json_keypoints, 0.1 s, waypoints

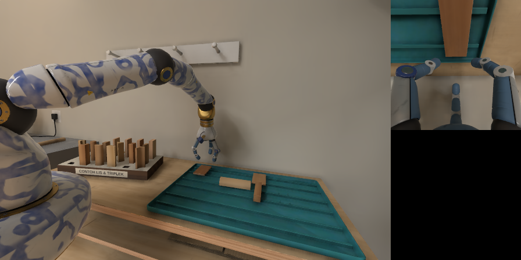R 698 -206 64, 21 0 -98, 49 87 11, 68, tips 0 -42 147, 36 21 146, -36 21 147. Base. Camera -142 -452 314, 93 34 -15, 35 -94 3
{"arm": {"points": [672.9, -206.9, 181.1, 676.7, -244.5, 59.0, 719.6, -168.4, 68.6], "thumb": [0.0, -42.1, 146.6], "index": [36.4, 20.8, 146.2], "middle": [-36.2, 21.2, 146.7]}, "base": [0.0, 0.0, 0.000]}

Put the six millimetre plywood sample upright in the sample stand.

{"arm": {"points": [673.0, -206.0, 148.5, 676.2, -243.5, 26.3, 719.5, -167.2, 35.9], "thumb": [0.0, -42.3, 146.6], "index": [36.5, 20.7, 146.1], "middle": [-36.5, 21.3, 146.8]}, "base": [-0.1, 0.0, 0.001]}
